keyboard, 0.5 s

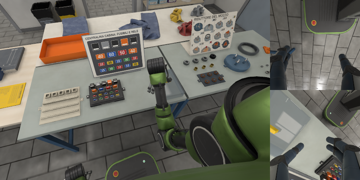R 119 639 448, -5 100 -8, -48 -10 -87, 60, tips 0 -39 145, 12 38 146, -12 38 147. L -272 935 -68, -4 100 3, 24 4 -97, 126, tips 0 75 145, 12 -74 147, -12 -74 147. Base. Head -21 56. Camera 1566, 0 83 56, 100 0 0

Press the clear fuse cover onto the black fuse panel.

B -15 12 -5.6
